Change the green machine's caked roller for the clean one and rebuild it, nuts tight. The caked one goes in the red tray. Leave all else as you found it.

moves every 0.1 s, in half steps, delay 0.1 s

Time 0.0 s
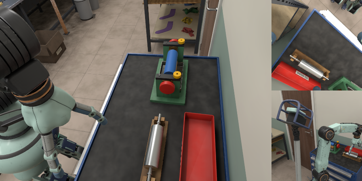C547 R450597301500600500506500600142t500418647i571541647m429541647e380525349

hold
R500492500
R503476500e500478500
R503460500499500498500e499456498
R506454498e499444498
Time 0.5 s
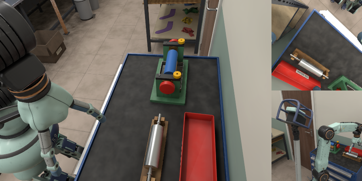C547 R450591301501600500506500600142t500418647i571541647m429541647e379520350

R504464499e500450497
R498478501501500502500e500462497
R493494500e500482497
hold
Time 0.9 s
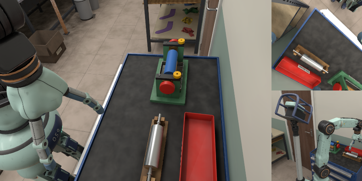C547 R451586301500600500506500600142t500418647i571541647m429541647e380512349

hold
R497494500500500500500
hold
hold
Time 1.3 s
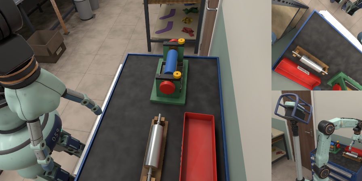C547 R450586301500600500506500600142t500418647i571541647m429541647e380512349

R501500502 B501504500
B503510500
B504518500
B505524500
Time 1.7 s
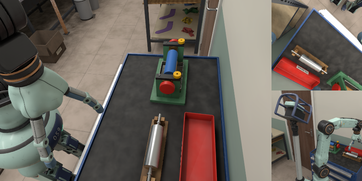C547 R451586304500600500506500600142t500418647i571541647m429541647e381512353

B507529500
B508532500
B507532500
B507531500
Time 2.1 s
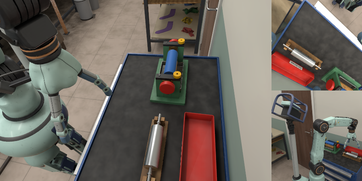C547 R455586316500600500506500600142t500418647i571541647m429541647e384512363

B507530500
B506526500
B504520500
B503513500
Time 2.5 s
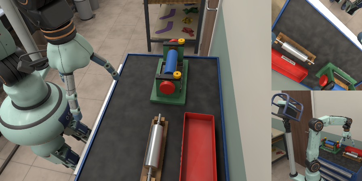C547 R459586329500600500506500600142t500418647i571541647m429541647e388512375

hold
hold
hold
hold
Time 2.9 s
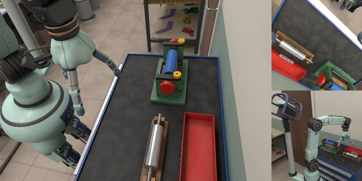C547 R459586330500600500506500600142t500418647i571541647m429541647e389512379

hold
R506502505500510500500t500503500i497498500m503498500
R512506506500524500500t500512500i490494500m510494500
R520510511500540500500i490494500m510494500
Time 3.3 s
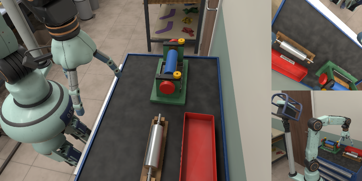C547 R460587331500600500515500599139t500422647i567538647m433538647e389513378

R527512518500556500500t500510499i491495499m509495499
R535514522500568500500t500507499i491495499m509495499
R539518524500576500500t500506500i490495500m510495500
R540518526500582500500t500506500i489494500m511494500
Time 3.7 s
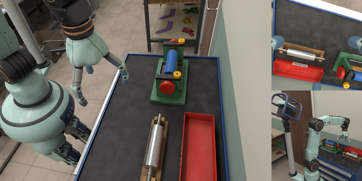C547 R467590335500600500560501580112t500435646i555531646m445531646e393514377

R542518524500586500500t500506500i489494500m511494500
R543518526500586500500t500507500i490494500m510494500
R543520526502588499500t500508500i490494500m510494500
R543520526500586497500t500508500i490494500m510494500
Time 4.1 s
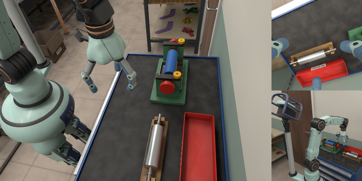C547 R477594341499600500596501527088t500442646i542525647m458525647e400515376

R540520526500586500500t500509500i490494500m510494500
R540518526500586500500t500509500i490494500m510494500
R543518526499588498500t500511500i490494500m510494500
R543520526500588500500t500512500i490494500m510494500
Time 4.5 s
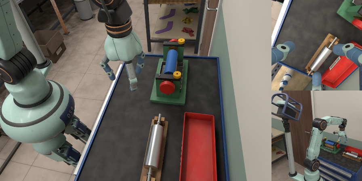C547 R485597346499600500595501470066t500452646i532519647m468519647e405517375

R542518524502586499500t500512500i496497500m504497500
R542520524500586497500t500512500i496498500m504498500
R540518526499586498500t500503500
R541518527500586500500t500502499i493496498m507496498
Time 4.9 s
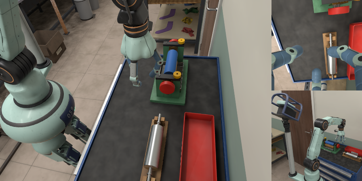C547 R495602352500600500551500414045t500467646i525514647m475514647e414521375

R543520526500586500500t500504500i499500500m501500500
R543520526500586500500t500504500i497498499m503498499
R540518526500586497500t500508498i493496497m507496497
R541518527500586497500t500501500i501500500m499500500
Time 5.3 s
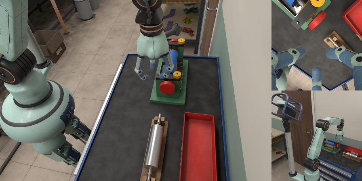C547 R504606358500600500488500401036t500471646i521512645m479512645e422526376

R541520527500588500500t500501500i504502501m496502501
R543520526500588500500t500499501i506503502
R542518524499586498500t500500501m497502501
R539518524499584498500
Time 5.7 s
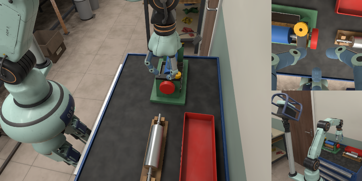C547 R514610364500600500429500429040t500472646i524514646m476514646e430531377

R539518524502580499500
R535516522502572499500
R530516518500562500500
R521514512500544500500
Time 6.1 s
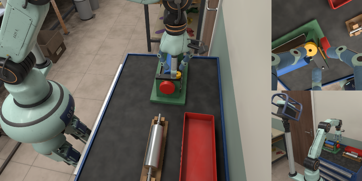C547 R521614368500600500404500471040t500472647i524514646m476514646e436536378

R513512508500526500500
R505506504499512498500
hold
hold
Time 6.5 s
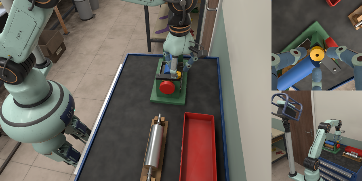C547 R523616370500600500401500489040t500472647i524514646m476514646e438538379

hold
R500508497
R499514496
R500518497
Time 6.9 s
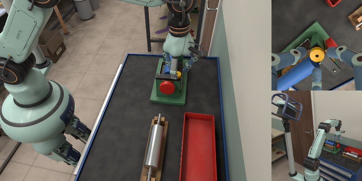C547 R523617369500600500401500488040t500472647i524514646m476514646e439539379

R500516500
R500510500
hold
hold
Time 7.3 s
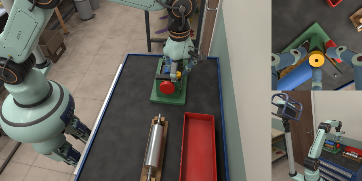C547 R523619369500600500401500488040t500472647i524514646m476514646e439539379

hold
Rt500505500i496498500m504498500
R500500500500498500500
Rt500505500
R500500500500498500500t500505500i496498500m504498500
R500500500500496500500t500505500i496498500m504498500
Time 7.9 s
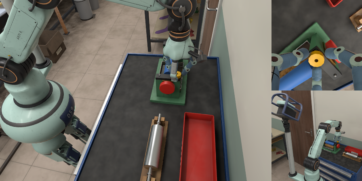C547 R523619369500600500401500487032t500476647i521512646m479512646e439539379

Rt500505500i496498500m504498500
R500500500500498500500t500500499i496498500m504498500
R500500500500490500500t500500499i496498500m499500500
R500500500500448500500t500504498i497498498m503498498
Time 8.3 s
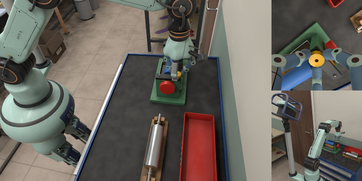C547 R523619369500600500401500485025t500480647i517510647m482511647e439539379

R500500500500406500500t500510497i493495496m509495496
R500500500500388500500t500513495i489492493m514493493
R500500500500384500500t500513495i488491493m515492493
R499500498500380500500m514492493
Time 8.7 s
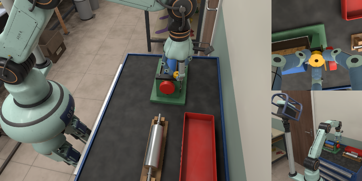C547 R523619369500600500434500425023t500481646i516510646m483510646e439539379

R499498498500380500500
R500498500500382500500
R500500500500382500500
R499498498500380500500
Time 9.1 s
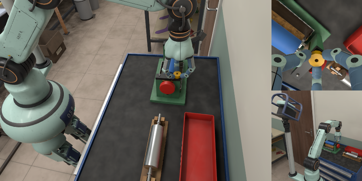C547 R523619369500600500517500402022t500481647i516509646m483510646e439539379

R499498498500382500500
R500500500500382500500
R500500500500384500500
R499498498500382500500
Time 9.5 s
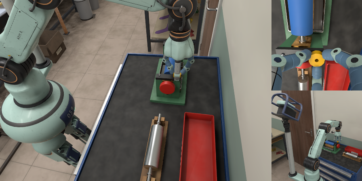C547 R523619369500600500587500451022t500481647i517509646m484510646e439539379

R499498498500382500500
R500500500499382498500
R500500500499382498500
R500498500500382500500m512492494
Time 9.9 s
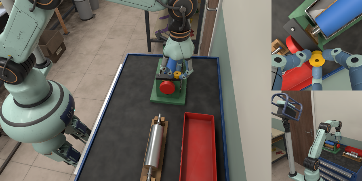C547 R523619369500600500596500527022t500481646i517510646m484510646e439539379

R500500500500382500500
R500500500500380500500
R500498500500382500500
R500500500500382500500
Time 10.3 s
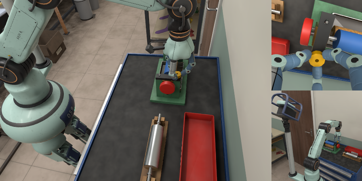C547 R523619369500600500529500596022t500481646i517510646m483510646e439539379

R500500500500382500500
R500498500500382500500
R500498500500382500500
R500500500499382498500
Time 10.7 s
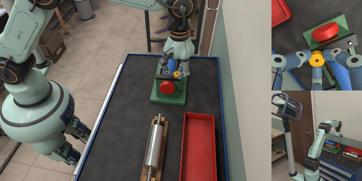C547 R523619369500600500443500582022t500481646i517510646m483510646e439539379

R500500500499390498500
R500498500500432500500
hold
Rt500509496i489492494m510492494
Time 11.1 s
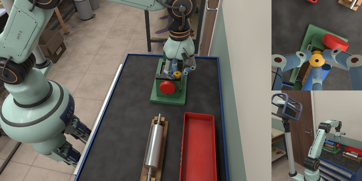C547 R523619369500600500405500532022t500482646i517510646m483510646e439539379

R499500498500500500500t500507497i491493496m508493496
hold
Rt500506498i494495497m506495497
R500500500t500502499i498498499m503498499
R500500500500510500500t500499500i501501500m500501500
R500500500500552500500t500497500i503502500m498502500
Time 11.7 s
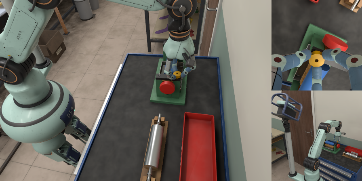C547 R523619369500600500406500533024t500480647i517510646m483510647e439539379

R500500500500596500500t500496500i504502500m496502500
R500500500500614500500i503502500
R500500500500616500500
R500500500500618500500t500499500
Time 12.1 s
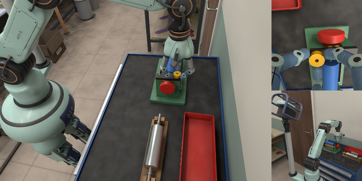C547 R523619369500600500440500580031t500477647i520512646m480512647e439539379

R500500500500620500500t500499500
R500500500500618500500i501500500
R500500500500620500500
R500500500500618500500
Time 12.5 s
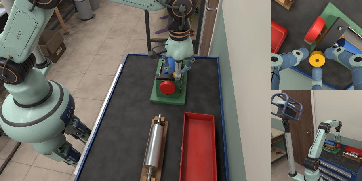C547 R523619369500600499536501593034t500475647i521512646m479513647e439539379

R500500500500618500500
R500500500502618499500
R500500500502618499500
R500500500500618500500
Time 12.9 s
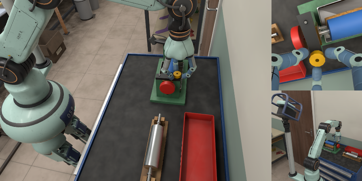C547 R523619369500600500596500530034t500475647i522512647m479513647e439539379

R500500500500616500500
R500500500500616500500
R500500500500618500500
R500500500500618500500
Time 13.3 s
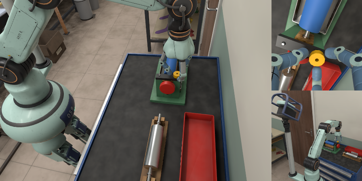C547 R523619369500600500589500454034t500475647i522512647m479513647e439539379

R500500500502620499500
R500500500502618499500
R500500500500618500500
R500500500500618500500
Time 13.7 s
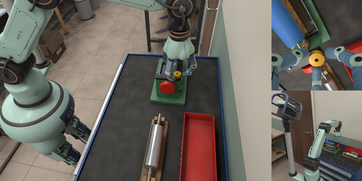C547 R523619369500600500509500400034t500475647i522512647m479513647e439539379

R500500500500620500500
R500500500500620500500
R500500500500618500500
R500500500500618500500
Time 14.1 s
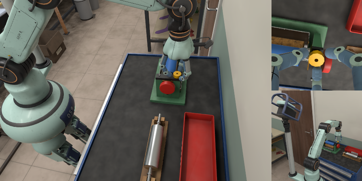C547 R523619369500600500428500431034t500475647i522512647m479513647e439539379

R500500500500612500500
R500500500500568500500
R500500500500524500500
hold
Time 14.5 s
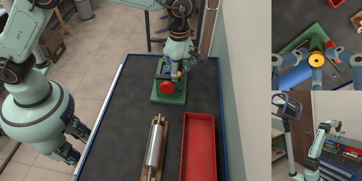C547 R523619369500600500401500488034t500475647i522512647m479513647e439539379

hold
Rt500506500i496498500m504497500
R500500500500498500500
R500500500500496500500t500506500i496498500m504497500
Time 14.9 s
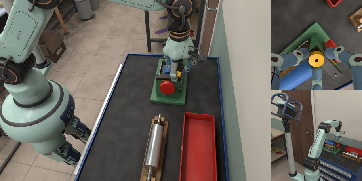C547 R523619369500600500401500488028t500479647i519511647m481511647e439539379

Rt500501500i496498500m505497500
R500500500500498500500i496498500m501500499
R500500500500488500500i498499500m500500499
R500500500500448500500t500507498i495497498m506496497
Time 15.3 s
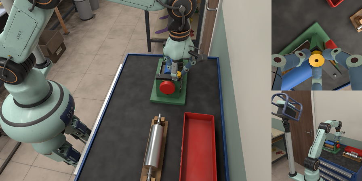C547 R523619369500600500401500483025t500479647i517510647m481511647e439539379

R500500500500406500500t500511496i491494495m512493495
R500500500500386500500i491493495m513493495
R500500500500384500500t500511495i489493494m513493494
R500500500500382500500t500512494i488492493m514492493
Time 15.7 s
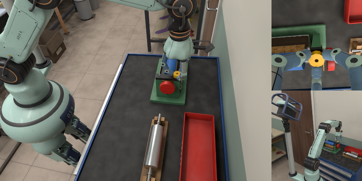C547 R523619369500600500442500419023t500481647i516510647m483510647e439539379

R500500500500382500500i487492493m514492493
R499498498500384500500
R499498498500380500500
R499498498500382500500
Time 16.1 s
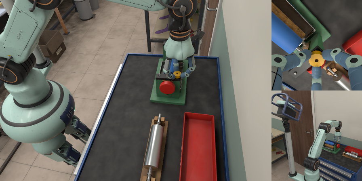C547 R523619369500600500527500404022t500481647i516509646m483509647e439539379

R499498498500380500500
R499500498500380500500
R499500498500382500500
R499498498500382500500
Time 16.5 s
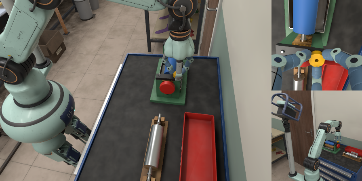C547 R523619369500600500592500461022t500481647i517509646m484510646e439539379

R500498500500382500500
R500498500500382500500
R499498498500382500500
R499500498500382500500
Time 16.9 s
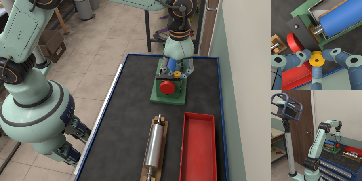C547 R523619369500600500593500537022t500481647i517510646m484510646e439539379

R500500500500382500500
R500498500500382500500
R500498500500380500500
R500498500500382500500
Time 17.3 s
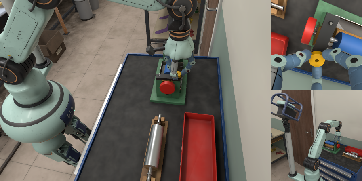C547 R523619369500600500529500596022t500481647i516510646m484510647e439539379

R500498500500380500500
R500500500500382500500i487491492
R500500500500382500500
R500498500499382498500
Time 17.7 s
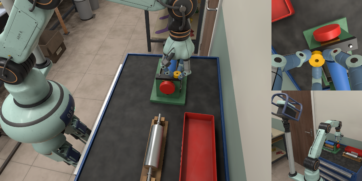C547 R523619369500600500435500576022t500481647i516509646m483510647e439539379

R500498500499390498500
R500498500500432500500
R500500500500476500500
R499500498500496500500t500510496i489492494m511492494
